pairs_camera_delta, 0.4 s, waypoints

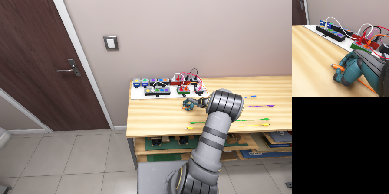R 266 77 814, -49 68 55, -25 -71 66, 2, tips 15 27 90, 16 46 91, 5 37 59. Base. Camera 645, 0 -68 -73

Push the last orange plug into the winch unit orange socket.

position x=-1 y=-27 z=-20 rotation rx=+0.5 ry=+1.5 rz=-1.4 grip=-2 thumb thumb_x=+0 thumb_y=+1 thumb_z=-1 index index_x=+0 index_y=-3 index_z=-2 middle middle_x=+0 middle_y=+0 middle_z=-4 | base forward=+0 left=+0 turn_left=+0.0
